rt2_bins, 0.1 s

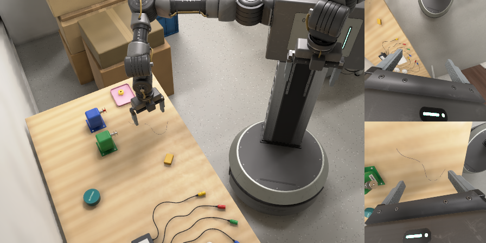R 324 -599 83, 0 2 -100, -69 72 1, 110. L 453 -64 546, 0 0 -100, 0 100 0, 110. Camera 1253 -224 1383, -57 -15 -81, -20 98 -3

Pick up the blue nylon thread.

0 128 127 128 128 128 128 0 128 128 128 128 128 128 0
